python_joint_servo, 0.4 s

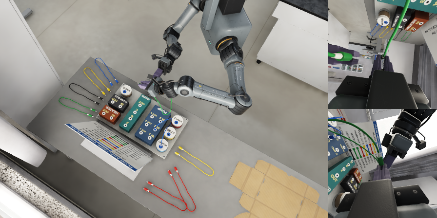R joints 44 -13 -60 99 14 -49 -69, 498 291 1041, 71 70 0, 1 -1 100, 4. L joints 129 75 -110 105 -47 24 -90, 569 312 1041, 56 -59 -57, 73 69 0, 11. Torso joints 217. Base. Camera 678 1012 2249, -14 -40 -91, -97 24 4
right.servo_j([0.764, -0.232, -1.049, 1.736, 0.253, -0.856, -1.203])
right.gripper.move(0.004)
left.servo_j([2.254, 1.309, -1.928, 1.830, -0.826, 0.422, -1.577])
left.gripper.move(0.011)
torso.move(0.217)
base.move(0.000, 0.000, 0.000)

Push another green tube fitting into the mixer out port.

right.servo_j([0.715, -0.232, -0.989, 1.747, 0.171, -0.830, -1.141])
right.gripper.move(0.000)
left.servo_j([2.221, 1.302, -1.920, 1.829, -0.828, 0.392, -1.412])
left.gripper.move(0.000)
